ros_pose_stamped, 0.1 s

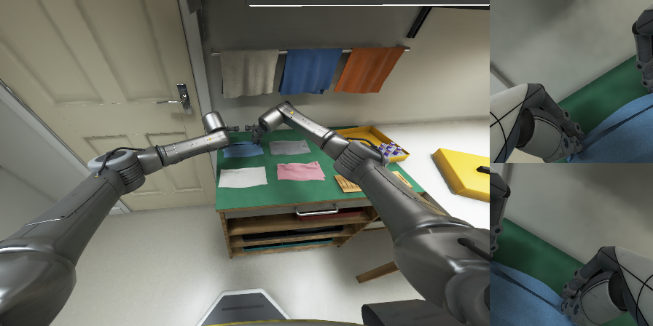R 819 -104 23, 5 11 -99, 100 0 5, 0, tips 19 50 132, 26 59 136, 5 59 135, -11 52 132. L 818 45 23, 6 -11 -99, -100 -2 -6, 0, tips 18 -46 135, 27 -55 136, 7 -56 137, -12 -51 132. Base. Head -4 45. Camera 138 -5 564, 70 -4 -72, -6 -100 0
right_pose: {position: {x: 0.8194, y: -0.1037, z: 0.0228}, orientation: {x: -0.706, y: -0.705, z: -0.057, w: 0.019}}
right_gripper: {position: 0.0000}
right_thumb: {thumb_x: 0.0186, thumb_y: 0.0495, thumb_z: 0.1318}
right_index: {index_x: 0.0263, index_y: 0.0592, index_z: 0.1361}
right_middle: {middle_x: 0.0054, middle_y: 0.0587, middle_z: 0.1351}
right_ring: {ring_x: -0.0113, ring_y: 0.0522, ring_z: 0.1316}
left_pose: {position: {x: 0.8182, y: 0.0452, z: 0.0226}, orientation: {x: 0.712, y: -0.699, z: 0.059, w: 0.017}}
left_gripper: {position: 0.0000}
left_thumb: {thumb_x: 0.0177, thumb_y: -0.0456, thumb_z: 0.1348}
left_index: {index_x: 0.0268, index_y: -0.0552, index_z: 0.1361}
left_middle: {middle_x: 0.0074, middle_y: -0.0557, middle_z: 0.1367}
left_ring: {ring_x: -0.0115, ring_y: -0.0514, ring_z: 0.1316}
base: {forward: 0.0000, left: 0.0000, turn_left: 0.000}
head: {pan: -0.064, tilt: 0.792}

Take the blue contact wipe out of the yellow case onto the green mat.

right_pose: {position: {x: 0.8210, y: -0.1039, z: 0.0191}, orientation: {x: -0.706, y: -0.705, z: -0.056, w: 0.018}}
right_thumb: {thumb_x: 0.0216, thumb_y: 0.0755, thumb_z: 0.1178}
right_index: {index_x: 0.0212, index_y: 0.0378, index_z: 0.1265}
right_middle: {middle_x: 0.0055, middle_y: 0.0496, middle_z: 0.1308}
left_pose: {position: {x: 0.8188, y: 0.0459, z: 0.0194}, orientation: {x: 0.713, y: -0.699, z: 0.056, w: 0.020}}
left_thumb: {thumb_x: 0.0217, thumb_y: -0.0777, thumb_z: 0.1188}
left_index: {index_x: 0.0197, index_y: -0.0343, index_z: 0.1264}
left_middle: {middle_x: 0.0055, middle_y: -0.0430, middle_z: 0.1301}
base: {forward: 0.0001, left: 0.0002, turn_left: 0.000}
